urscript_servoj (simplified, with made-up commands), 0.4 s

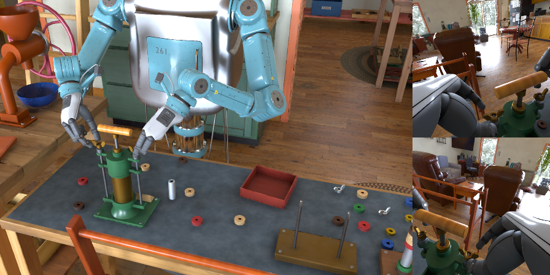R joints 38 19 -26 106 35 -77 47, 541 -79 238, 0 53 -85, 100 1 0, 11, tips 16 28 124, 16 65 124, 6 44 74. L joints 42 22 -34 106 36 -74 55, 538 64 237, 0 -53 -85, -100 0 1, 17, tips 16 -25 125, 16 -70 125, 6 -43 75. Torso joints 347. Base. Camera 1319 493 788, -82 -26 -51, -30 95 0
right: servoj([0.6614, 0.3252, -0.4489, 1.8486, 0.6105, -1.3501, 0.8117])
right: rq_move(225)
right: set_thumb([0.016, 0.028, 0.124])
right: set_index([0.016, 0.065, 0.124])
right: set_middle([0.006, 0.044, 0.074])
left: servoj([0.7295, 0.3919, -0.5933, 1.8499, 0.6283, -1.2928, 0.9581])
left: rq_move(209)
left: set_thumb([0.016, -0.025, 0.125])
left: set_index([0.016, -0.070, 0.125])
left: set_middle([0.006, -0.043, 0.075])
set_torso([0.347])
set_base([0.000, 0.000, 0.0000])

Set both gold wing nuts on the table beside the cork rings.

right: servoj([0.6619, 0.3253, -0.4478, 1.8462, 0.6142, -1.3495, 0.8095])
right: rq_move(227)
right: set_thumb([0.015, 0.027, 0.125])
right: set_index([0.015, 0.067, 0.126])
right: set_middle([0.006, 0.044, 0.075])
left: servoj([0.7263, 0.3949, -0.5950, 1.8582, 0.6203, -1.2929, 0.9597])
left: rq_move(226)
left: set_thumb([0.016, -0.030, 0.123])
left: set_index([0.015, -0.065, 0.125])
left: set_middle([0.006, -0.043, 0.074])
set_base([0.000, 0.000, -0.0001])
